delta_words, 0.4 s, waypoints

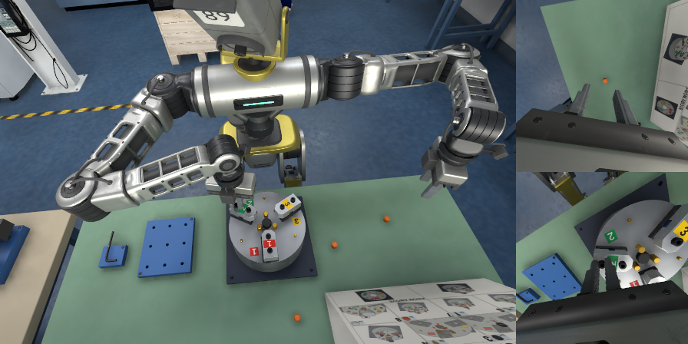R -93 611 339, 0 100 0, 99 0 -17, 12. L 392 576 356, 0 100 0, -28 0 -96, 42. Base. Camera 757, -5 81 58, 100 6 0

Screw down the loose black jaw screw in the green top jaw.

R right 0 cw 52 close 12 L right 0 tipaway 0 B500500500
